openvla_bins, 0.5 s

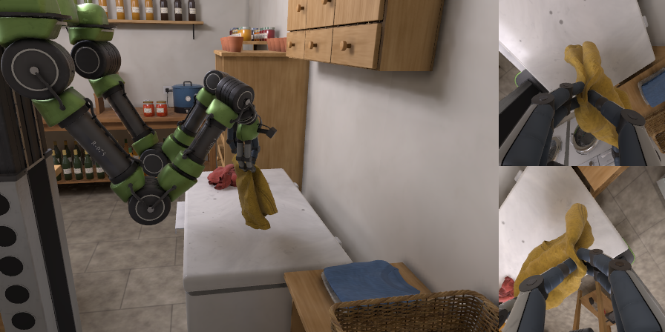R 1 1 1042, 3 92 39, -44 36 -82, 0, tips 0 -12 144, 12 2 147, -12 5 147. L -24 -45 1166, 7 96 28, 85 9 -52, 1, tips 0 14 146, 12 -4 148, -12 -5 147. Base. Camera 1484, 1 -95 -32

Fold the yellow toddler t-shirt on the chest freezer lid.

128 128 128 128 128 128 0 128 128 128 128 128 128 128 128 128 128 128 128 128 128 128 0 128 128 128 128 128 128 128 128 128 123 203 128
